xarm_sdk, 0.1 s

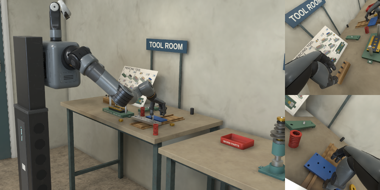R 614 -225 844, 3 0 -100, 100 1 3, 70, tips 17 3 124, 27 90 125, 6 90 124, -13 40 67. L 570 390 1014, -1 0 -100, -89 46 0, 18, tips 17 -30 123, 25 -64 124, 6 -64 125, -13 -40 67. Base. Camera -764 -1735 1393, 63 75 -20, 77 -64 1
right.set_servo_cartesian([613.8, -225.2, 844.3, 178.1, 0.3, 90.7])
right.set_gripper_position(619)
right.move_thumb(16.8, 3.3, 123.6)
right.move_index(27.5, 89.6, 124.6)
right.move_middle(5.6, 89.9, 124.4)
right.move_ring(-13.1, 40.5, 66.7)
left.set_servo_cartesian([569.9, 389.9, 1013.6, 179.8, -0.3, -117.6])
left.set_gripper_position(157)
left.move_thumb(16.6, -29.9, 123.4)
left.move_index(25.1, -64.1, 124.4)
left.move_middle(5.6, -64.1, 124.6)
left.move_ring(-13.1, -40.1, 66.6)
base.move(0.0, 0.0, 0.0)

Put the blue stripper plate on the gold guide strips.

right.set_servo_cartesian([613.4, -224.0, 829.8, 178.0, 0.2, 90.7])
right.set_gripper_position(566)
right.move_thumb(16.8, 7.3, 123.6)
right.move_index(27.0, 85.6, 124.6)
right.move_middle(5.6, 85.9, 124.4)
right.move_ring(-13.3, 40.6, 66.2)
left.set_servo_cartesian([569.9, 390.1, 1013.2, 179.8, -0.3, -117.6])
left.move_thumb(16.8, -30.0, 123.4)
left.move_index(24.5, -63.5, 124.4)
left.move_middle(5.6, -64.2, 124.5)
left.move_ring(-13.2, -40.2, 66.0)
base.move(0.1, 0.0, 0.0)
